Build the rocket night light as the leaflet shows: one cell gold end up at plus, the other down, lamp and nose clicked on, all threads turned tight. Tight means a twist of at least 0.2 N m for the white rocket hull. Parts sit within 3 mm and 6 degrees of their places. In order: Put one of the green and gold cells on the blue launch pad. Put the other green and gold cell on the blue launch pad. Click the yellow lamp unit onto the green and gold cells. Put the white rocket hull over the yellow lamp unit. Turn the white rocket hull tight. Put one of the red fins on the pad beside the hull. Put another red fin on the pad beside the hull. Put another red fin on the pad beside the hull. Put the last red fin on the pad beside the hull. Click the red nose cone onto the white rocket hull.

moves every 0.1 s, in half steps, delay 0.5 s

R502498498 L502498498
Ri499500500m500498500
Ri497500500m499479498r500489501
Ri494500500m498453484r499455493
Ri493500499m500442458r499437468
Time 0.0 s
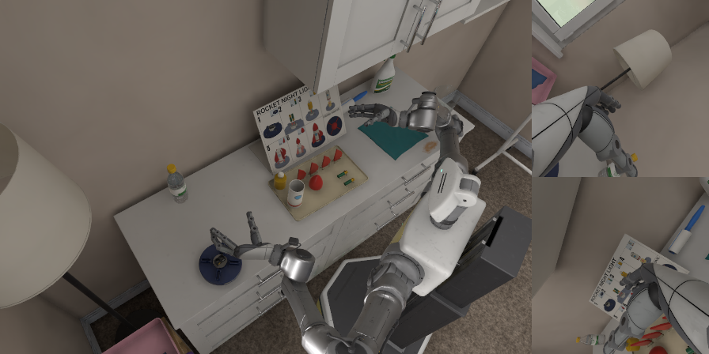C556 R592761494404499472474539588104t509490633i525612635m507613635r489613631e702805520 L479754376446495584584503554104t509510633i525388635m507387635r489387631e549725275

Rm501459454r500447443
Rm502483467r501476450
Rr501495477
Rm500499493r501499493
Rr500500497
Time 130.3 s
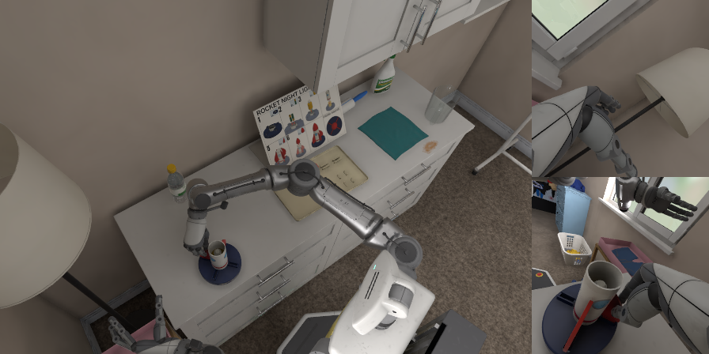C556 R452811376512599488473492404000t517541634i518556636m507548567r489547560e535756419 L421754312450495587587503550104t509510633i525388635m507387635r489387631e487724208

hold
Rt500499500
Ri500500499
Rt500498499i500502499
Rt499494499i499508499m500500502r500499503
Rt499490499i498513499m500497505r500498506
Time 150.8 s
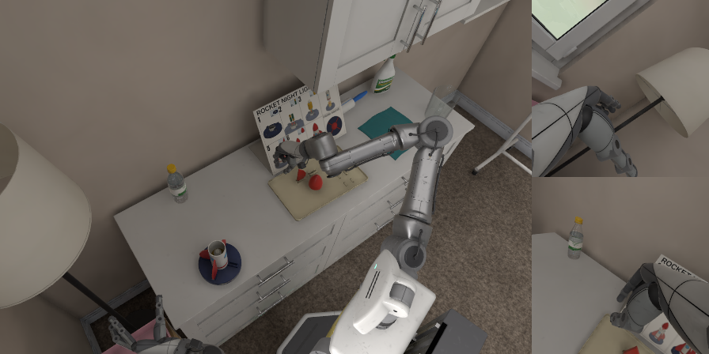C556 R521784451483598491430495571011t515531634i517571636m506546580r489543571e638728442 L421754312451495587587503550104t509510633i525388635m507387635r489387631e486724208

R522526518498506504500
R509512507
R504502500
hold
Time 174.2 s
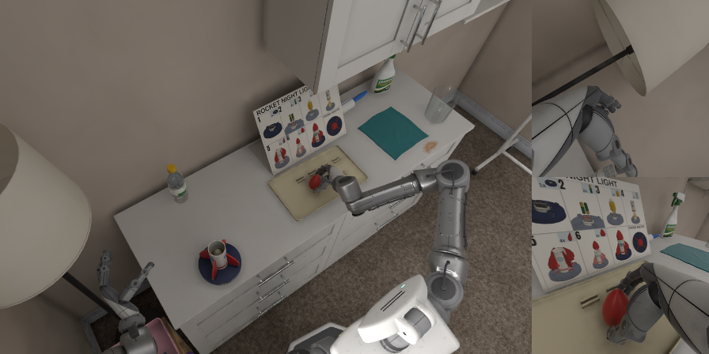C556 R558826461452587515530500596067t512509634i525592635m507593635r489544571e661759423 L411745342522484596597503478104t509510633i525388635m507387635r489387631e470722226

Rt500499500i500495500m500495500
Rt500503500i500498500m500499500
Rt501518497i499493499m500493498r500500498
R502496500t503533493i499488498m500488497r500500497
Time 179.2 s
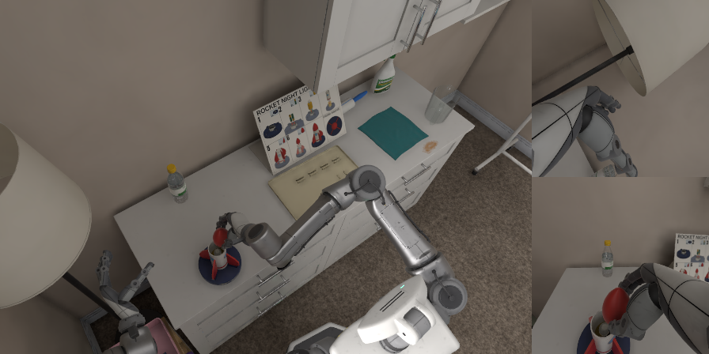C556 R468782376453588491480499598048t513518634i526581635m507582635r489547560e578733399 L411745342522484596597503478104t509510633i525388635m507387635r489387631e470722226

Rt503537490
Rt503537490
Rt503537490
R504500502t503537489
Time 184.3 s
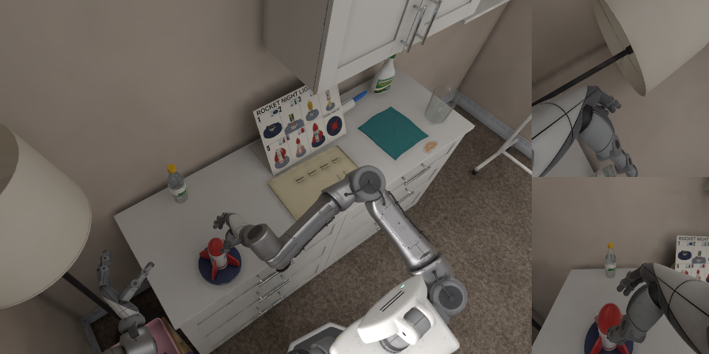C556 R469775375452587491480499598068t512509634i525593636m507594636r489543571e577730398 L411745342523484596597503478104t509510633i525388635m507387635r489387631e470722226

R508482499
hold
hold
hold
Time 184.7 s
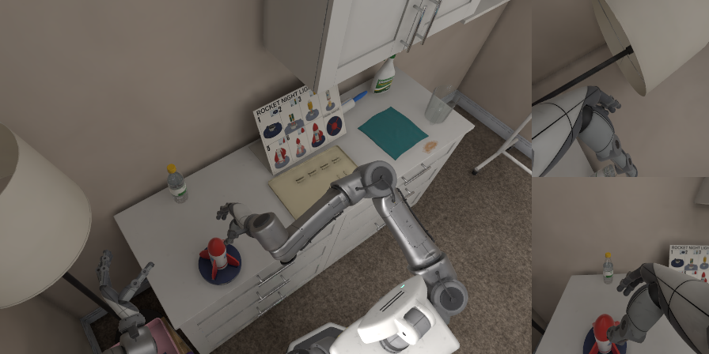C556 R473761376452587491480499598068t512509634i525593636m507594636r489543571e582723396 L411745342523484596597503478104t509510633i525388635m507387635r489387631e470722226

hold
R504498500
hold
hold
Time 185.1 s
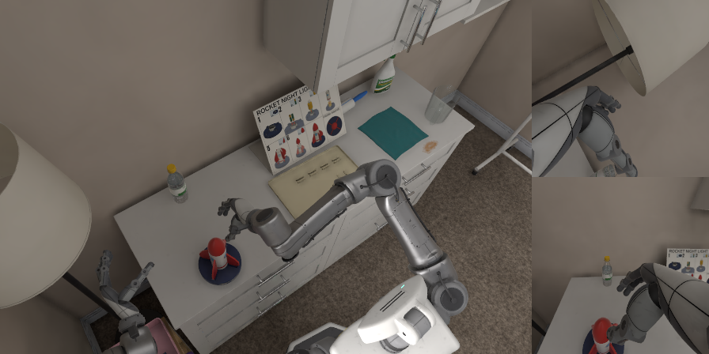C556 R474756376452587491480499598068t512509634i525593636m507594636r489543571e583721396 L411745342523484596597503478104t509510633i525388635m507387635r489387631e470722226

hold
hold
hold
hold
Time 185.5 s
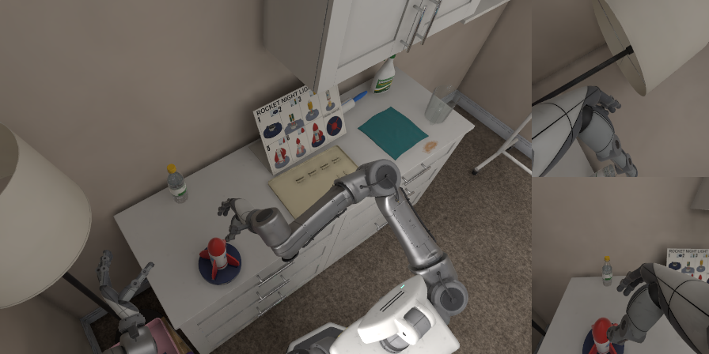C556 R474756376452587491480499598068t512509634i525593636m507594636r489543571e583721396 L411745342522484596597503478104t509510633i525388635m507387635r489387631e470722226

hold
hold
hold
hold
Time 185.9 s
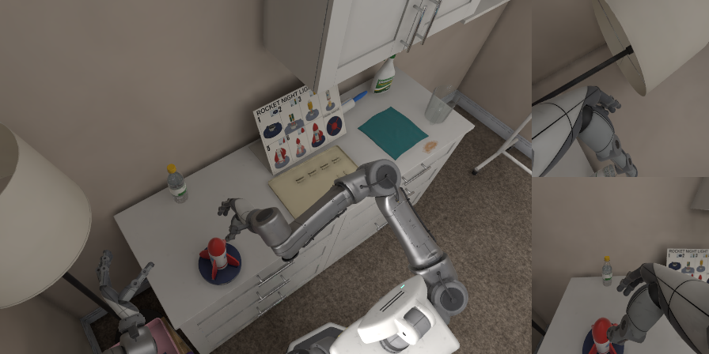C556 R474756376452587491480499598068t512509634i525593636m507594636r489543571e583721396 L411745342522484596597503478104t509510633i525388635m507387635r489387631e470722226

done
